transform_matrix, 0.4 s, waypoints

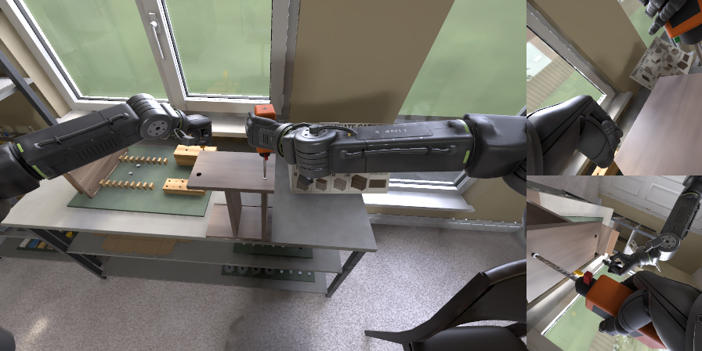R 577 35 1191, 94 0 -34, -1 100 -4, 29, tips 11 16 106, 20 66 109, 4 48 100, -10 47 98, -28 70 93. L 619 198 1108, 18 -9 -98, -89 42 -20, 0, tips 18 -37 68, 15 -39 104, 5 -37 62, -8 -34 56, -19 -32 51. Base. Head 4 47. Camera 130 7 1510, 68 5 -73, 7 -100 0
right matrix: -0.343 -0.011 0.939 0.577 -0.044 0.999 -0.005 0.035 -0.938 -0.043 -0.343 1.191; gripper: 0.029; thumb: 0.011 0.016 0.106; index: 0.020 0.066 0.109; middle: 0.004 0.048 0.100; ring: -0.010 0.047 0.098; little: -0.028 0.070 0.093
left matrix: -0.430 -0.885 0.177 0.619 -0.903 0.422 -0.087 0.198 0.003 -0.197 -0.980 1.108; gripper: 0.000; thumb: 0.018 -0.037 0.068; index: 0.015 -0.039 0.104; middle: 0.005 -0.037 0.062; ring: -0.008 -0.034 0.056; little: -0.019 -0.032 0.051
base: 0.000 0.000 0.000
head: 0.070 0.820

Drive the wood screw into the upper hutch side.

right matrix: -0.347 0.001 0.938 0.578 -0.047 0.999 -0.018 0.033 -0.937 -0.050 -0.346 1.180; gripper: 0.013; thumb: 0.011 0.041 0.102; index: 0.020 0.050 0.108; middle: 0.004 0.035 0.092; ring: -0.009 0.036 0.092; little: -0.028 0.071 0.093
left matrix: -0.430 -0.885 0.176 0.621 -0.903 0.422 -0.086 0.198 0.002 -0.196 -0.981 1.107; index: 0.015 -0.040 0.105
